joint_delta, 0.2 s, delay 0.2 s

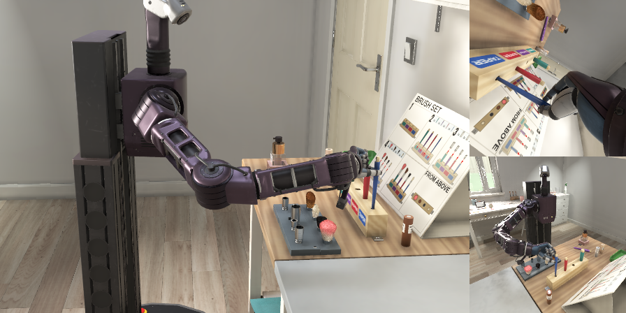R joints 57 56 -45 74 137 -57 -150, 611 -231 159, 87 41 -26, -42 91 1, 3, tips 13 28 105, 13 49 106, 6 37 56, -8 34 50, -18 34 45. Torso joints 558. Base. Camera 351 -1564 637, -5 95 -32, 100 6 1

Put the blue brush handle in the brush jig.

R437471545476481491457497t501508498i501492498m500500500r500500500l500500500 T501 B500500500
